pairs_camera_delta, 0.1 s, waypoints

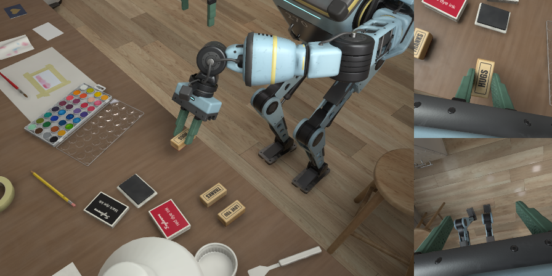R -28 -369 1203, 0 68 73, -65 -56 52, 110. L -59 -6 1014, -35 85 40, -73 -51 45, 29. Camera 820, 0 -68 -73

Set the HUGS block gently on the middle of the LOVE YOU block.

R: position x=+0 y=+0 z=+0 | L: position x=+40 y=+45 z=-43 rotation rx=+0.0 ry=+1.3 rz=+1.4 grip=-29
